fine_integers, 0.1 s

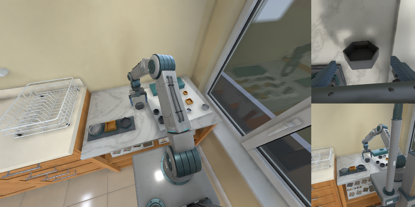R 566 113 75, -32 -2 -95, 6 -100 0, 110. Base. Head -15 51. Camera -3 130 735, 61 -17 -77, -26 -96 0
56591,11302,7488,30871,936,-5080,10967,0,0,0,-2670,8825

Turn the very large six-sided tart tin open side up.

56683,11357,7376,30305,913,-7615,10967,1,1,1,-2657,8818
